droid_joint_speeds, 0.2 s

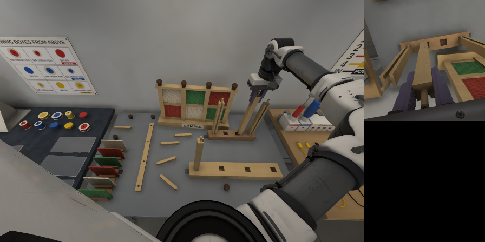R joints 41 106 -95 74 -74 89 4, 850 -37 1022, 1 0 -100, -47 88 0, 23. Torso joints 663. Base. Head 26 48. Camera 241 35 1453, 60 29 -74, 44 -90 0

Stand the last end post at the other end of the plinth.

[0.28, 0.04, 0.12, 0.23, 0.01, 0.05, -0.64, 1.00, 0.000, 0.000, 0.000, 0.00, 0.00, 0.00]
